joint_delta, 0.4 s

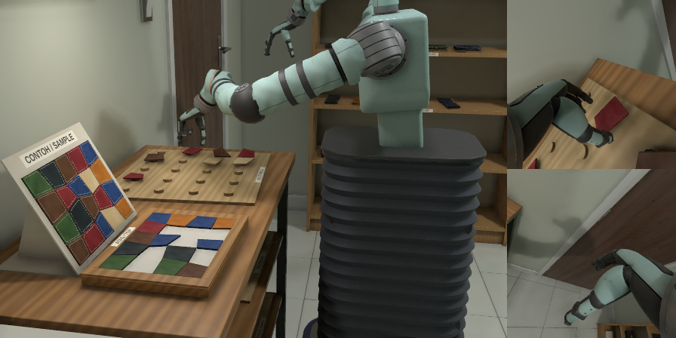R joints 32 142 -25 140 102 -51 90, 361 -377 274, 0 0 -100, 91 -42 0, 81, tips 13 -10 103, 18 89 104, 3 90 105. L joints 69 17 -60 76 55 -87 86, 573 -41 51, 0 0 -100, -98 17 0, 40, tips 13 -3 104, 12 -75 106, 5 -37 62. Torso joints 251. Base. Camera 88 1537 486, 18 -94 -30, -98 -18 0

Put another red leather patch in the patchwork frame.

L492474488460472537491492t500493500i500505500m500500499
